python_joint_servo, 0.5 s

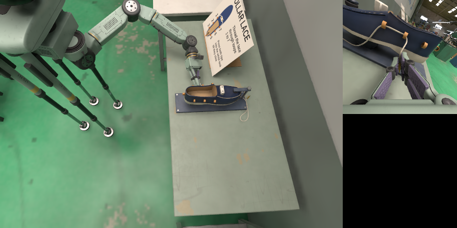R joints -63 99 114 81 -14 53 83, 841 41 66, 36 -91 -22, -81 -42 40, 5. Torso joints 606. Base. Camera 809 -526 1024, -7 35 -93, 98 21 0
arm.servo_j([-1.102, 1.734, 1.995, 1.410, -0.246, 0.930, 1.457])
arm.gripper.move(0.005)
torso.move(0.606)
base.move(0.000, 0.000, 0.000)

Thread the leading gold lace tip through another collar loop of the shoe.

arm.servo_j([-1.178, 1.726, 1.990, 1.536, -0.423, 0.832, 1.295])
arm.gripper.move(0.000)
